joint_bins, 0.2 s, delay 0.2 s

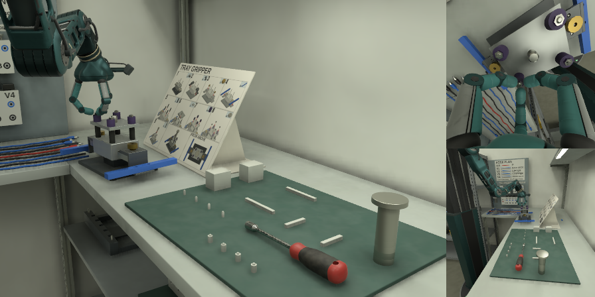R joints -77 26 84 -15 -73 -158, 218 481 147, 0 -1 -100, -58 -81 1, 14, tips 0 -15 136, 13 7 137, -14 8 137. Torso joints 844. Base. Camera 197 -730 361, 29 92 -26, 95 -30 0

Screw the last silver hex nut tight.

128 127 130 129 129 125 24 128 128 128 128 128 128 128 128 128 128 128 128 128
